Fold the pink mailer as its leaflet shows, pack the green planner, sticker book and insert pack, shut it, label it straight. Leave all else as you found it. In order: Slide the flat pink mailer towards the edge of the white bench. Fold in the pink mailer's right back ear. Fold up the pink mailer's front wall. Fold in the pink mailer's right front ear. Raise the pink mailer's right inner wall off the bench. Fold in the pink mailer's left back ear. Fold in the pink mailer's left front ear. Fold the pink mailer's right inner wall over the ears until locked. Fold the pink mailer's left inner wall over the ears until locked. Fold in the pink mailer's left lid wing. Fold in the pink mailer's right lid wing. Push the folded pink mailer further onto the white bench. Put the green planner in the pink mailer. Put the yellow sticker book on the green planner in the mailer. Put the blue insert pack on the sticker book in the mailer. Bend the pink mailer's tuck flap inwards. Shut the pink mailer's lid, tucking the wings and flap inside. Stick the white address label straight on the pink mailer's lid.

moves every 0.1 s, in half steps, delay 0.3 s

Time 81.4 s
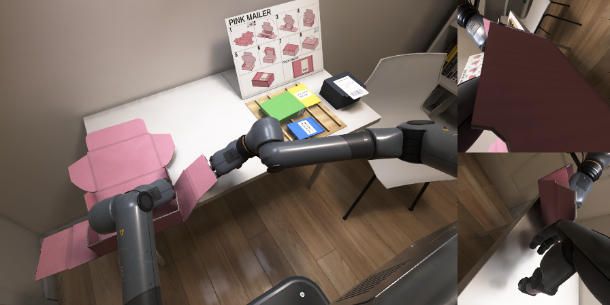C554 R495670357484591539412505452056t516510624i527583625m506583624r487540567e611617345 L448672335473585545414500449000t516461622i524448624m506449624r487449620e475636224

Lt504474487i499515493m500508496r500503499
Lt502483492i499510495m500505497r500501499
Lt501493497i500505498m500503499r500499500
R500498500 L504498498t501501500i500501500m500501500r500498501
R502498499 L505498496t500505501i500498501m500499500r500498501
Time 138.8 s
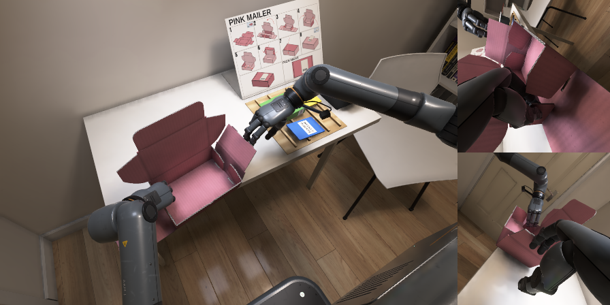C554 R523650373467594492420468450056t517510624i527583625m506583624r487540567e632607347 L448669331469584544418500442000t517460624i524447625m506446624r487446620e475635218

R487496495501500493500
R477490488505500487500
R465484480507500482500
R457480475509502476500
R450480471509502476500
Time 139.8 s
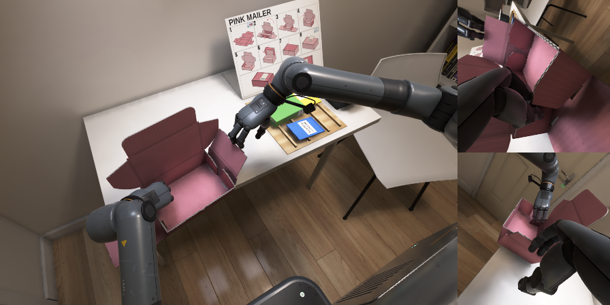C554 R513644367489599502415492449049t517510624i526575624m506578623r487540567e622600353 L447669331468584543419499441000t520461624i524445626m506450622r487448620e475635218

Ri502519500m500513502
Ri502521500m500515502 Lt503467484m500502498r500501500
Ri502523500m500516502
Ri502524500m500516503
Ri502524499m500516502
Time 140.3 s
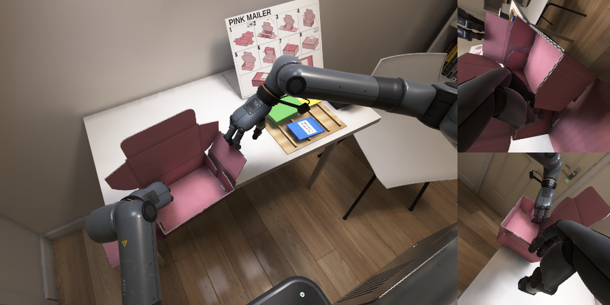C554 R511643366493600504414496450048t517511624i526573624m506577623r487540567e618598355 L447669331467584543419498441000t520462624i524446626m506451621r487450620e475635218

Ri502525498m500516502 Lm500501500r500501500
R492508497497498503500i502525498m500516502 Lt502465483i498522490m500502499
R498510501496498506500i502525498m500516502
R508512508493500509500i502524497
R516512513492500512500i502522497 Lr500501499
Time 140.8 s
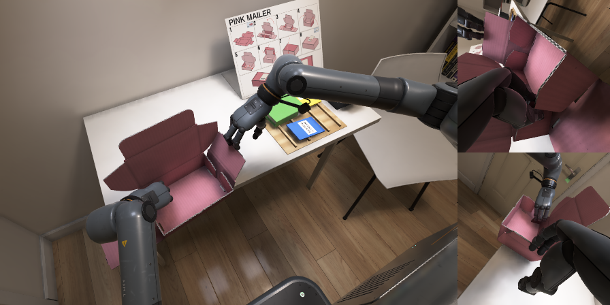C554 R512643366493600504414496449052t517511624i526578624m506581624r487540567e619598355 L446669330467584542420498441000t520462624i524446626m506451622r487451620e475635218

R516512513494500511500
R514510511495500509500i501511499m500503501 L513512505
Ri501506499m500498500
R500502504i500502500m500494500
Ri500499500m500490499
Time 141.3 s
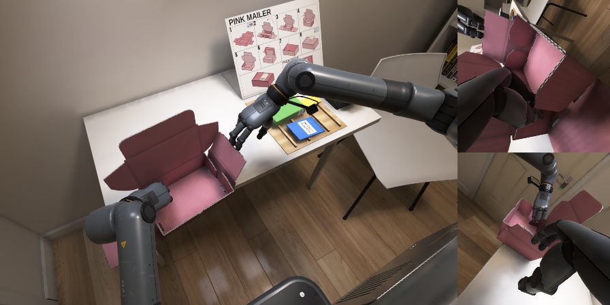C554 R516645368483599499415485449068t517510624i528596624m506595626r487540567e624601352 L446669330467584543420499441000t519461624i524445626m506451622r487452619e475635218

Ri500497501m500491499
Ri500496500 Lt503467484i498523489m500504498
Ri500496500m500497499
Ri500497500
Ri500497500
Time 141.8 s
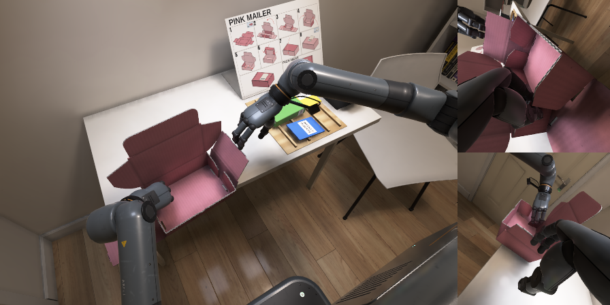C554 R516646369482598499416484449061t517510624i528591625m506585625r487540567e625601352 L447669331468584543419499441000t518460624i524445626m506450622r487452619e475635218

R498502501i500497500
R500504500501500502500i500497500
R506508499498500505500i500498500 L504510500
R513512499497502508500i500498500 L502510499t504469484m500506497
R519516498496504511500e529506487 L498510496
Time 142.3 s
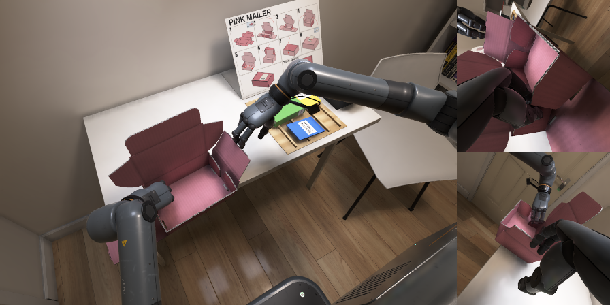C554 R516646369482598499415484449057t517511624i527585625m506583624r487540567e625601352 L447669331468584543419499442000t518460624i524445626m506449622r487452619e475635218

R523520497494504511500 L496510495
R522522495495504513500 L491508493499504498500
R518520496496502511500 L488508492
R512514497497502508500 L485506491497504499500
R506508498i500501500 L483506490t505469485m500508496
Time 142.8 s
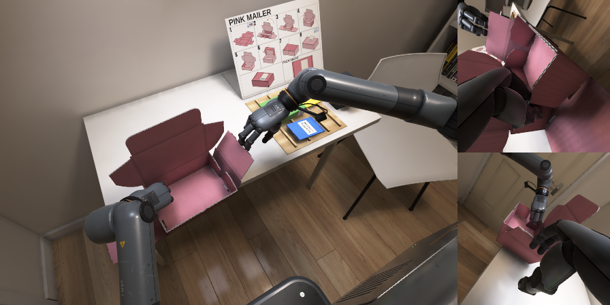C554 R521649368473596496416474452055t517511624i527583625m506583624r487540567e631603349 L447669330469584544418500442000t518460623i524445626m506448623r487451619e475635218

R500504500498500501500 L483506490499502498500
L487506490499502498500
L488506492
hold
Lt507469485i498521490m500509495r500504498
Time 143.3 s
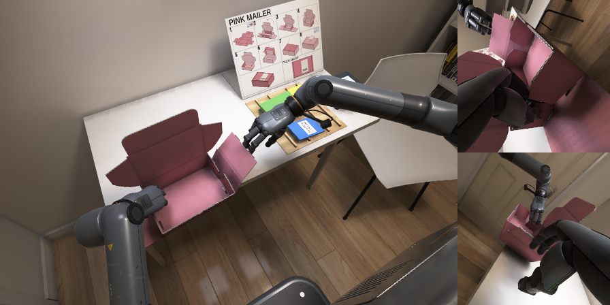C554 R523652367468594494417469454055t517511624i527583625m506583624r487540567e636606345 L443669328471585545417500445000t518460624i524446625m506448623r487449620e473633217

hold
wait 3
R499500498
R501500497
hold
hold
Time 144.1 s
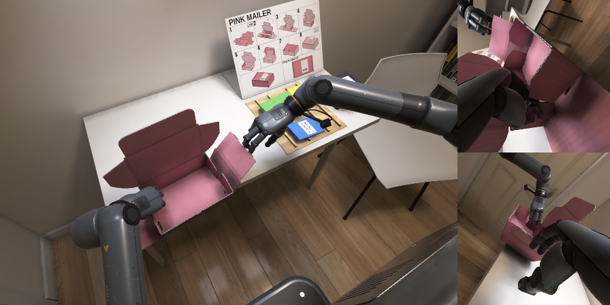C554 R523652367468594494417469454056t517511624i527583625m506583624r487540567e635606346 L442669327471585544416500445000t518460624i524446625m506448623r487449620e473633217

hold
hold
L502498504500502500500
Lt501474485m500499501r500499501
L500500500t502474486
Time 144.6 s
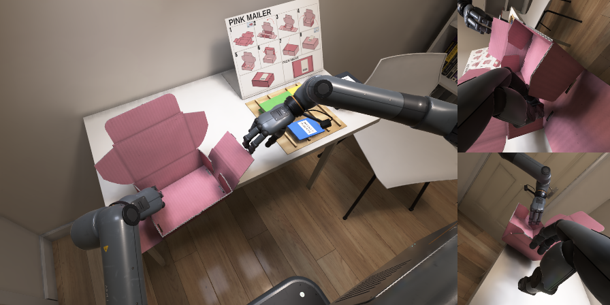C554 R523652367468595494417469454056t517511624i527583625m506583624r487540567e636606346 L442670327471585544416500445000t522460624i524447625m506448623r487450619e473633217

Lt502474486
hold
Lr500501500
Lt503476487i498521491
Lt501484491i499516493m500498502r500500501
